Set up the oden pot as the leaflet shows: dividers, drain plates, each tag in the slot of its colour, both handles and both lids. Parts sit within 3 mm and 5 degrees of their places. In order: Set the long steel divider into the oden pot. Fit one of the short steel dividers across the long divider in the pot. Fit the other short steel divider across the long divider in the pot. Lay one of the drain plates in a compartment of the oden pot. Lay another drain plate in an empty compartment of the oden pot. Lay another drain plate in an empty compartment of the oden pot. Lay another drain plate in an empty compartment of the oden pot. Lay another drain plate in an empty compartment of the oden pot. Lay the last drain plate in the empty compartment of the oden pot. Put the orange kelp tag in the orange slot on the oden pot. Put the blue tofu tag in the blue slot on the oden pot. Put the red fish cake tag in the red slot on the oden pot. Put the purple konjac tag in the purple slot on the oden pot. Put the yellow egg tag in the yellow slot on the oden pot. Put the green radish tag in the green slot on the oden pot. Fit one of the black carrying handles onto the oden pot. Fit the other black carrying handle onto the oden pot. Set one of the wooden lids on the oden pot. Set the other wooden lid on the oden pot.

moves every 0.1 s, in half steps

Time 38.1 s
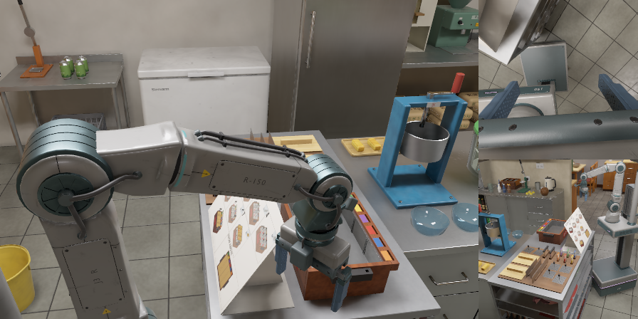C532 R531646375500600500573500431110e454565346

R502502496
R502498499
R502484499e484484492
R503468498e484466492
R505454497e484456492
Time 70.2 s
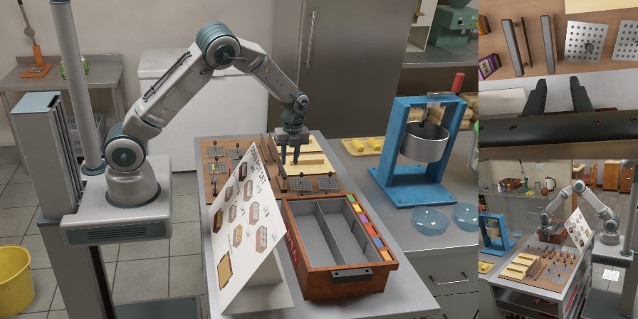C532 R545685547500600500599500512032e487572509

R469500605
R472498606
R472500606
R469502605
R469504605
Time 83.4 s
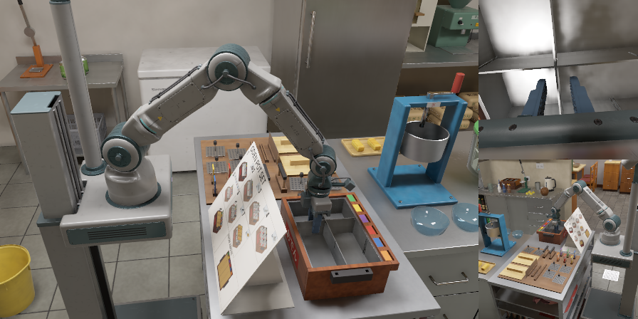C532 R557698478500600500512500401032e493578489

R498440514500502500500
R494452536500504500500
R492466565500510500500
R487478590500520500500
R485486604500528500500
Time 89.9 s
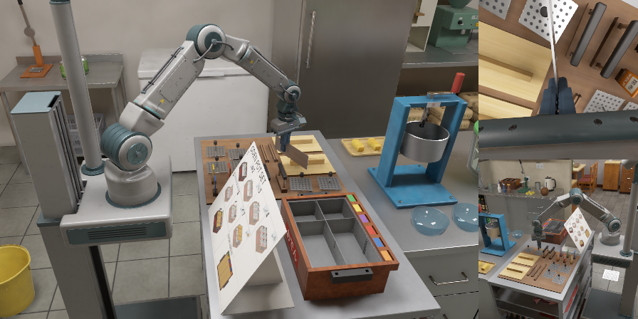C532 R545687569501600500418500442002e476579545

R515486389498468501500
R515486389498468501500
R515484389500468500500
R518484390499468498500
R517486388497468500500
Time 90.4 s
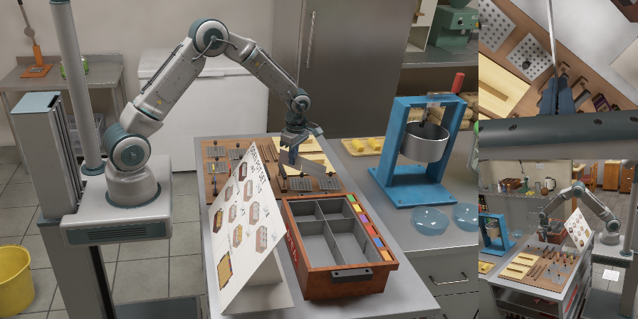C532 R549684540500600500438500421002e479571528

R515486389498468501500
R516484391500468500500
R515484389500468500500
R515486389499468498500
R515486389499468498500
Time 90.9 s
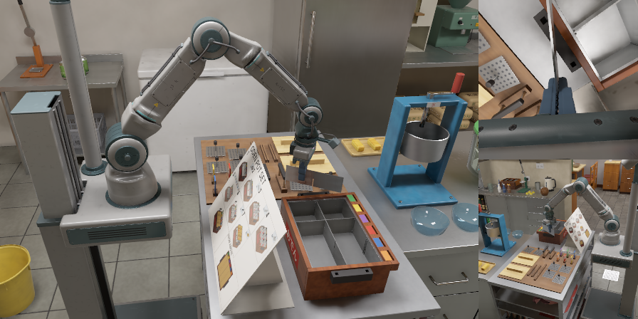C532 R552680511500600500464500407002e481568512

R515486389497468500500
R516484391498468501500
R516486391500468500500
R515486389500468500500
R515490389499470498500
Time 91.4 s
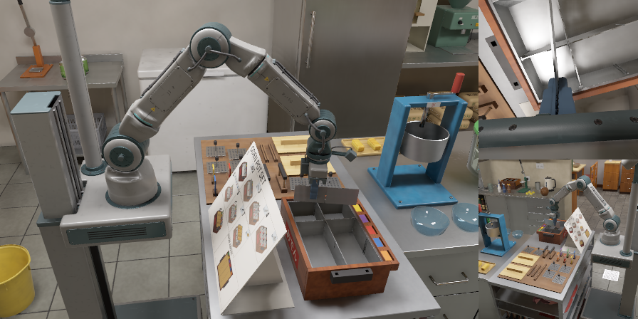C532 R556677482500600500492500400002e483568496

R516492391499470498500
R516500394499472498500
R514508398500478500500
R511522419500486500500
R509528443
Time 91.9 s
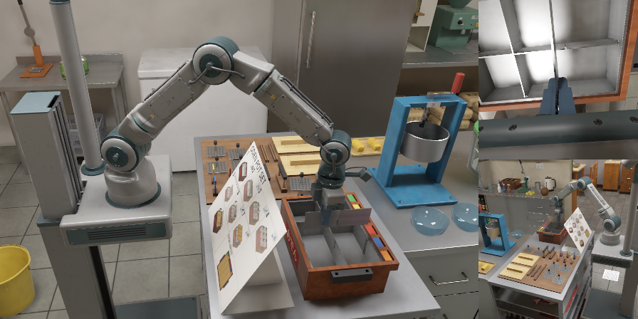C532 R559680458500600500511500401002e487573482

R504528468499498498500
R502522486
R500514497
R500506500
hold
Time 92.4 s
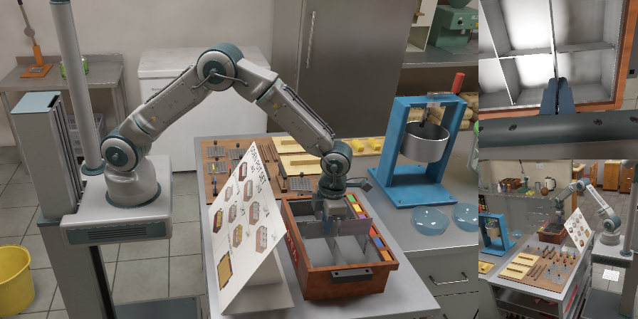C532 R559684455501600500512500401002e489576479

R500500500
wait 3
R500498500500498500500
R498502501500498503500
R497508500501500504500
R497512500500500507500
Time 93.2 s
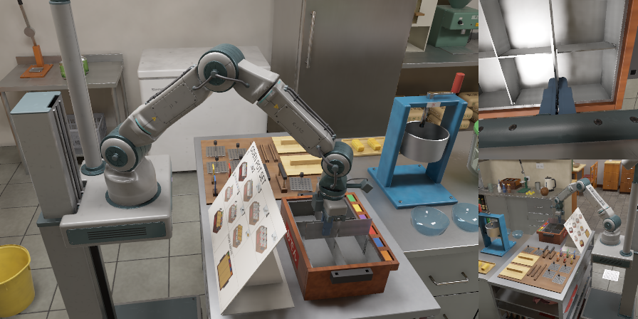C532 R559685455499600500513500401002e490577479

R499512498
R500508500
R501506502
R503504500
R503504500500500497500
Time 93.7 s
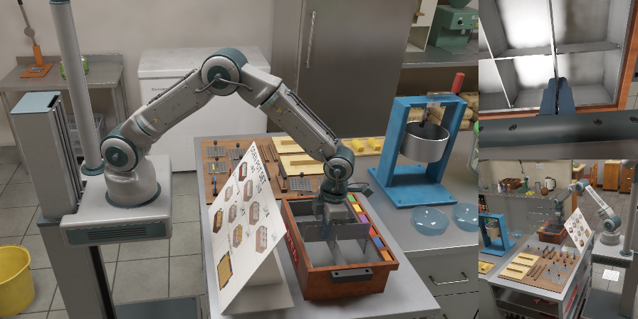C532 R559688455497600500513500401002e492579479

R502504499501500494500
R500504500501500494500
R500504503
R501502502500500497500
R502502499
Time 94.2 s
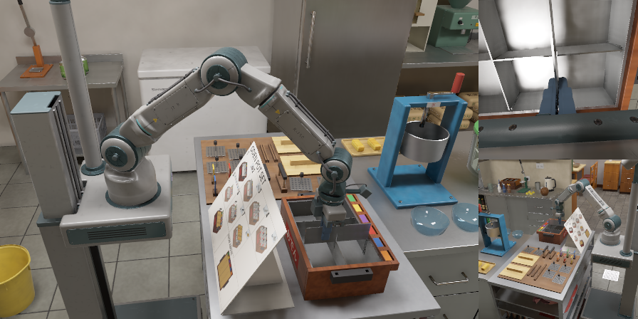C532 R559689455499600500513500401002e492578478

R500502497
R501504502
R501504502
R502502499
R500502497
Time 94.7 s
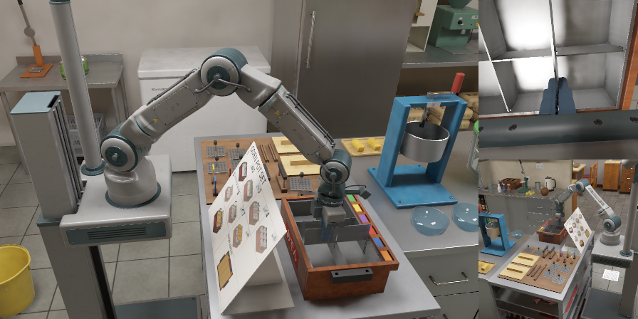C532 R559690455500600500513500401002e492579478

R502504499
R500504500
hold
hold
hold
R500502500
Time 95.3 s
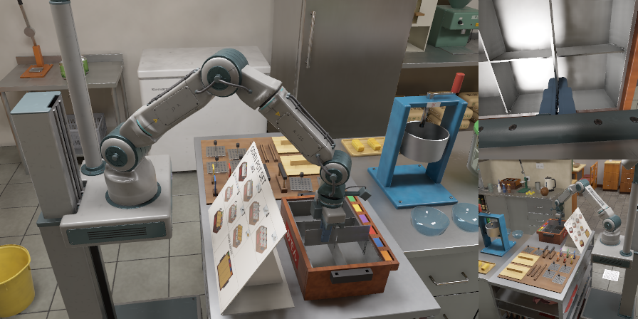C532 R559690455500600500513500401002e492579478

R500506500
R500510500
R500512500
R500512500
R500510500
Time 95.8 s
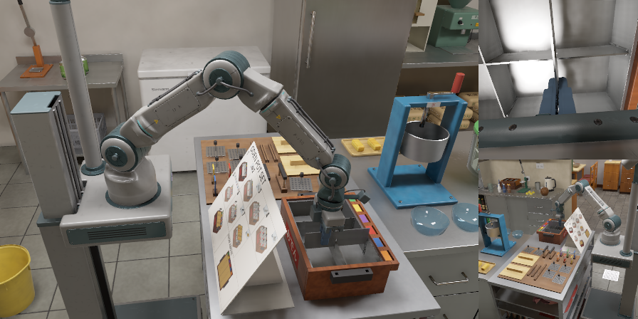C532 R559693455500600500513500401002e493580478

R500510500
R500510500
R500512500
R500512500
R500510500
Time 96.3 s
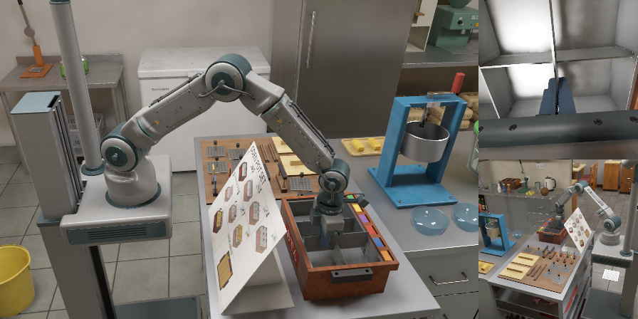C532 R559697455500600500513501401002e494582477

R500510500
R500510500
R500512500
R500510500
R500510500
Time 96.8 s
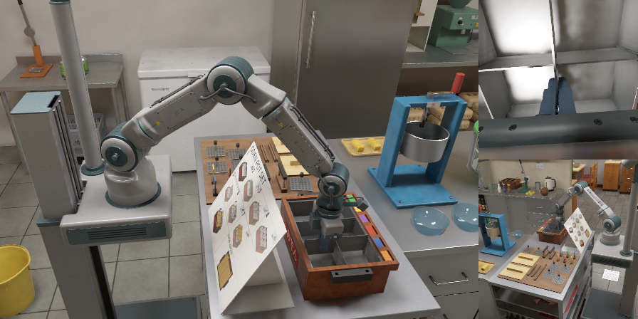C532 R559700455500600500513500401002e495583477

R500510500
R500512500
R500510500
R500510500
R500510500
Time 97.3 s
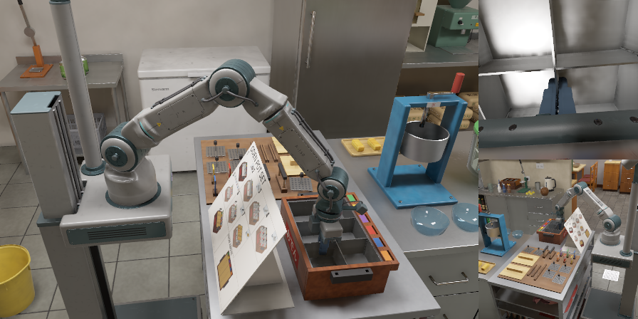C532 R559703455500600500513500401002e496585477

hold
R500502500
hold
hold
R500502500500500500540
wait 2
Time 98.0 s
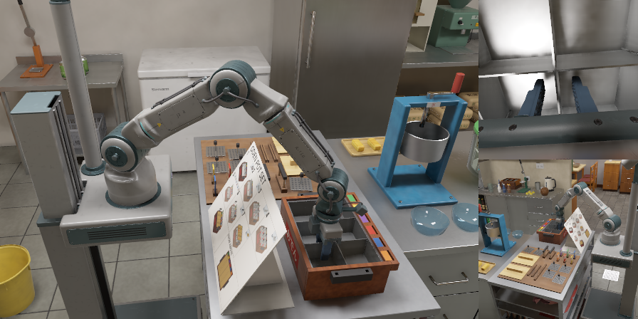C532 R559703455500600500513500401042e497586477

hold
R500490500
R500470500
R501448502
R501432504
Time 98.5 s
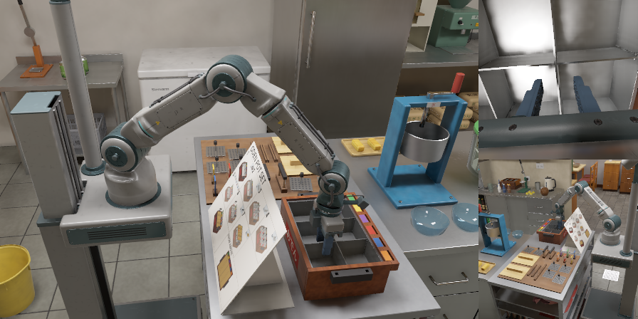C532 R559698455500600500513500401042e495583477

R507434520500502500500
R516446547
R525466578500504500500
R529484600500506500500
R527494611500506500500
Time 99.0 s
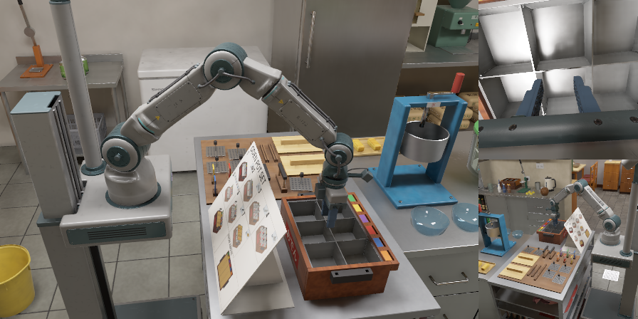C532 R565686472500600500509500400042e492578486

R520500615500506500500
R511500617500506500500
R501500616500508500500
R496500616500506500500
R491500616500506500500
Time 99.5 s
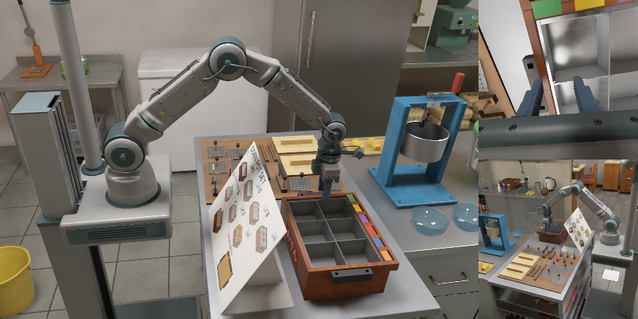C532 R566686502500600500504500400042e493578502

R488500616500506500500
R486500615502506499500
R484502616502506499500
R483504615501508502500
R483508615501508502500
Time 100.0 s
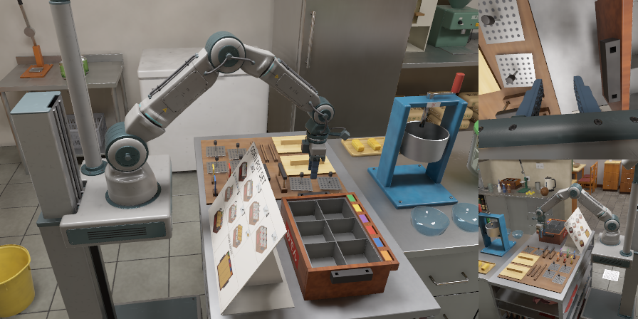C532 R563686529500600500498500400042e491578517

R484512609500506500500
R484518599500504500500
R489526581500504500500
R493532556
R496530529
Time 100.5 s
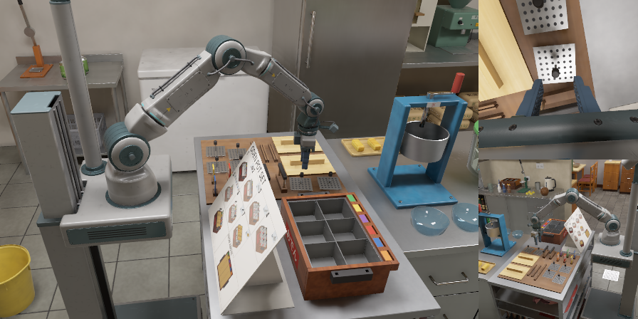C532 R560693553500600499494499400042e491584529

R497524510
R498512501
hold
hold
R499516498
R497532500
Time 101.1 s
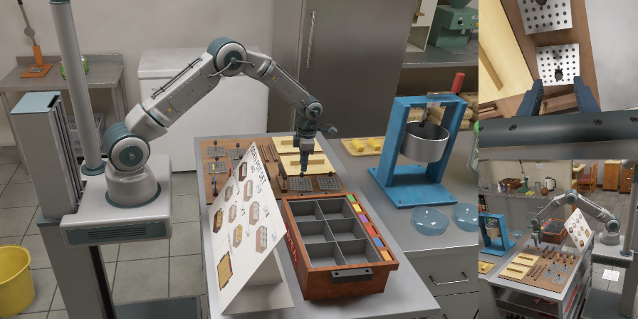C532 R560696554500600500494500400042e492586530

R497544500
R497544500500498500500
R499538498
R500526500
R501512502
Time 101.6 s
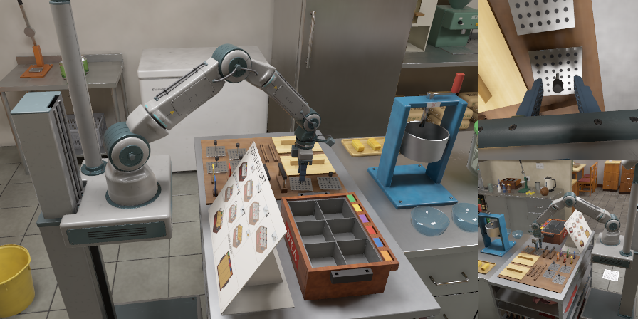C532 R559706554500600500494500400042e495591532

hold
hold
hold
R499500498500500500460
R499500498500500500460
R500500500500500500460
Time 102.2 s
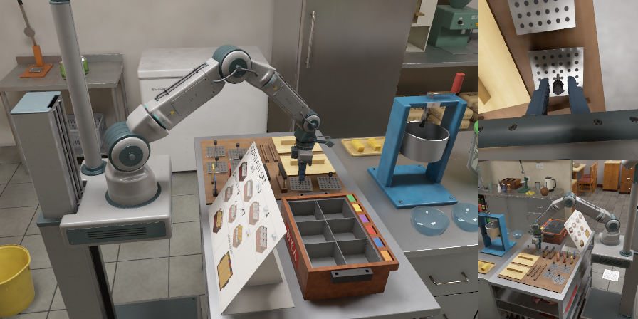C532 R559707554500600500494500400013e495591532

hold
hold
hold
R500488500
R499470498
R501446494
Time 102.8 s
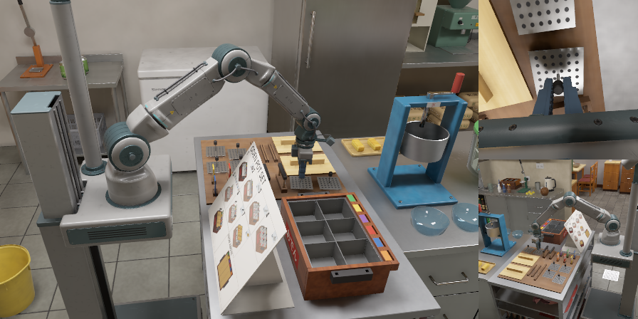C532 R559704554500600500494500400013e494590531

R502426489
R504418478501498502500
R506422467500496500500
R510432451500496500500
R513440439500496500500
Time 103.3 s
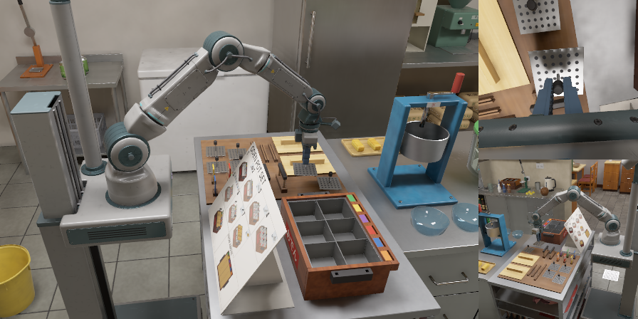C532 R560687549500600500496500400013e489580525

R514450426500496500500
R516462415500496500500
R519472406500496500500
R524484398500496500500
R524490395500494500500
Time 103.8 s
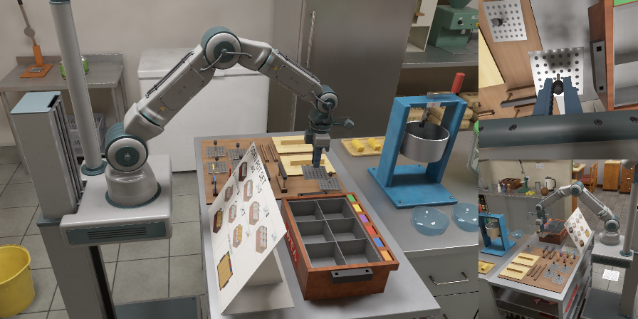C532 R565676525500600501500501400013e488575513

R523496393
R523498393497496500500
R523500393497494500500
R523500393500494500500
R522500392500496500500
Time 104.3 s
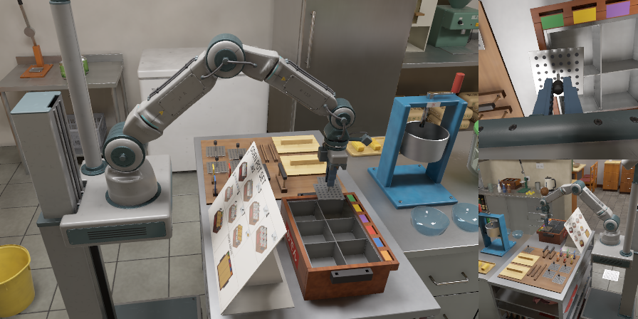C532 R571675497500600500505500400013e492577500

R522500392500496500500
R521500395499494498500
R521500395
R523500393500496500500
R524502395500494500500
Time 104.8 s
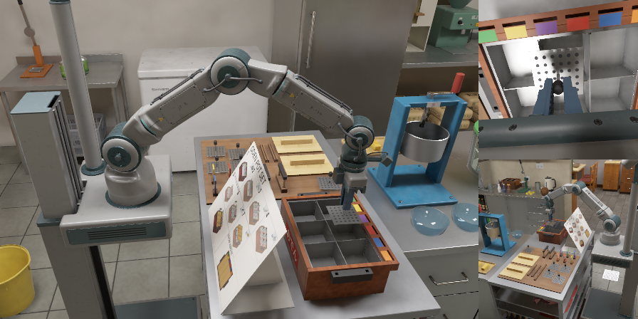C532 R576676469500600500509500400013e497583486

R522504399
R517506410499496498500
R515508424
R511512446
R508514470
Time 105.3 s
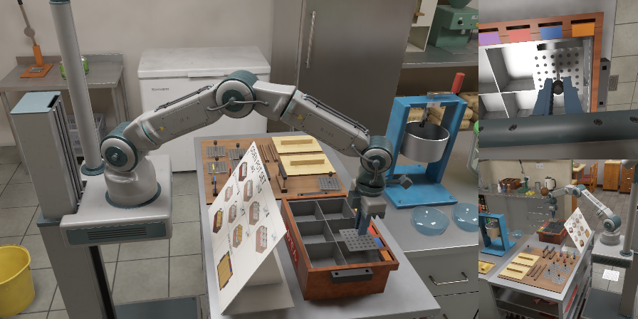C532 R581678447500600500513500401013e501592475

R504512488
hold
R499502498
hold
hold
hold
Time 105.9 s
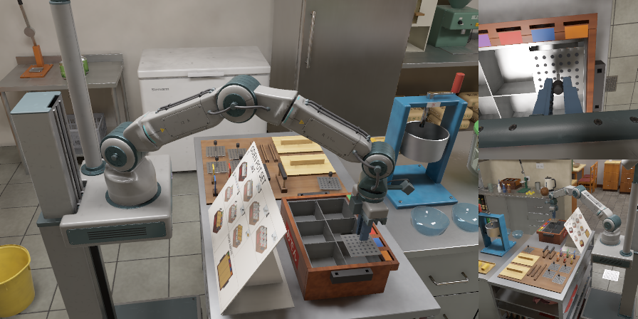C532 R581680446500600500512500401013e501594474

R498516501
R497536500501500502500
R499554498
R502560499
R500562500
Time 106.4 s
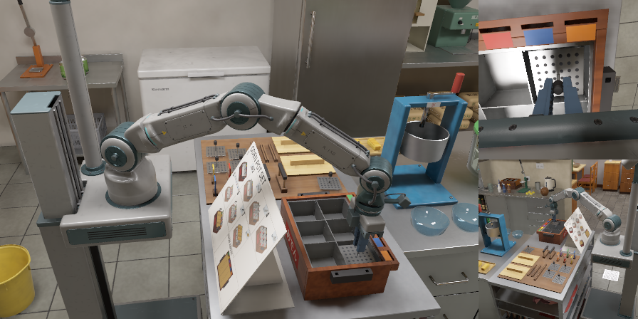C532 R581689445499600500512501401013e503598473

R500556500
R500542500
R498528501
R498514501
hold
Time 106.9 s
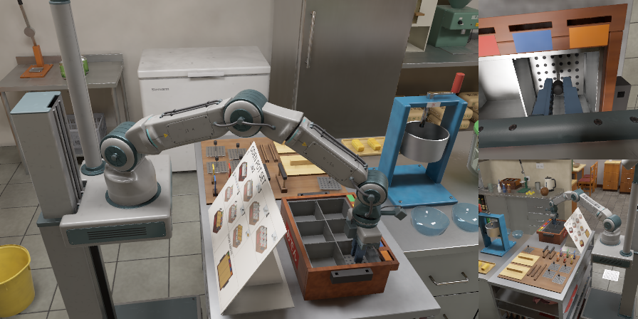C532 R581699446500600500512500401013e505602472

R500502500
hold
R500500500
hold
hold
hold
R500500500500500500529
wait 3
R500498500
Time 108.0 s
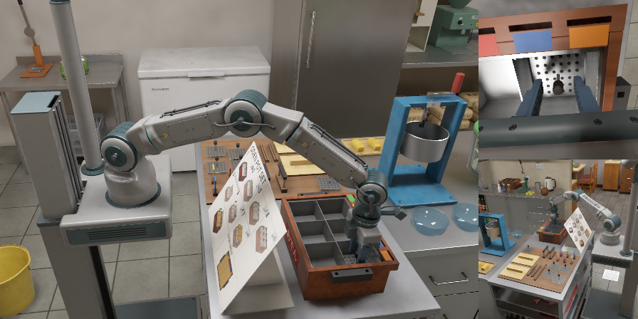C532 R581699446500600500512500401042e505602472

R500484500
R500466500
R500450510
R499446523
R501450550
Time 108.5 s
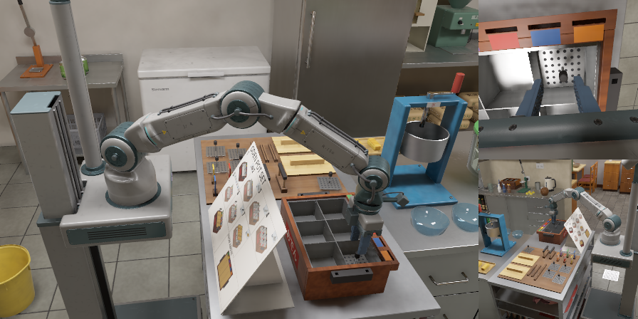C532 R581689449500600500512500401042e503597474

R502462577500502500500
R505474597
R504482607500504500500
R505492611501506502500
R505496611
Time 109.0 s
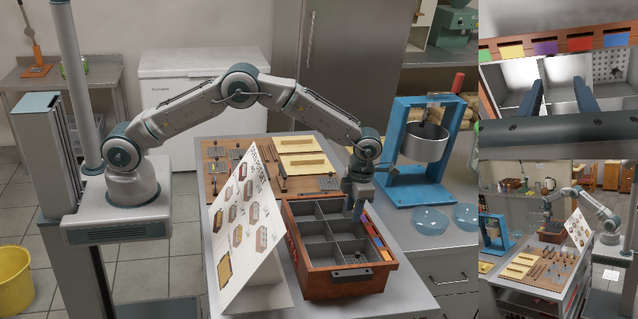C532 R582683475500600500509500400042e502590487

R503500613500504500500
R503500613500504500500
R503500613500504500500
R505502611500504500500
R505500611500504500500
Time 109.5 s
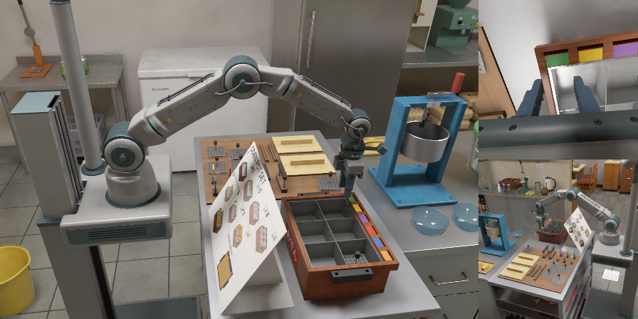C532 R584684504500600500505500400042e502590502

R505500611502504499500
R504502610502504499500
R504502610500506500500
R503504613
R503510613500504500500
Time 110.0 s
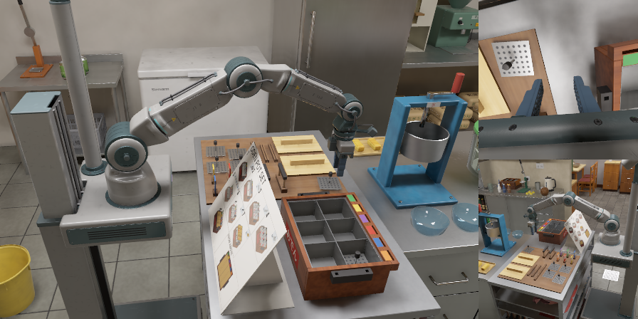C532 R585684533500600500502500400042e503596516

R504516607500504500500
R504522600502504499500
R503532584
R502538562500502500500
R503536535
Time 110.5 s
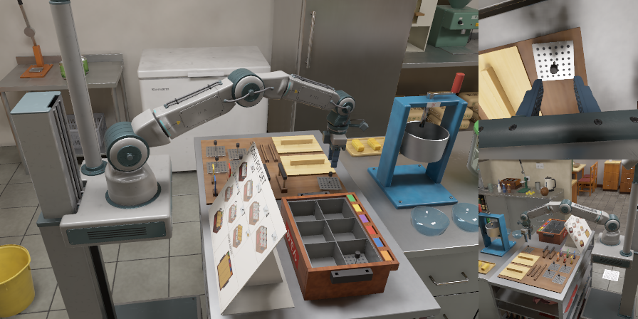C532 R586691554500600500499500400042e505608528

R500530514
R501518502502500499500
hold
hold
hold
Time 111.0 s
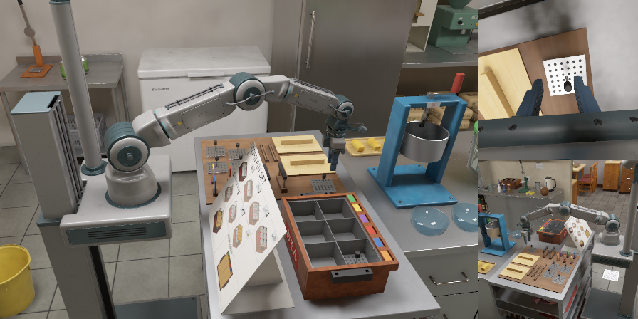C532 R586695555500600500499500400042e506611529

R485510493500498500500
R475524486500494500500
R474540484501494502500
R482546488501496502500
R491544494
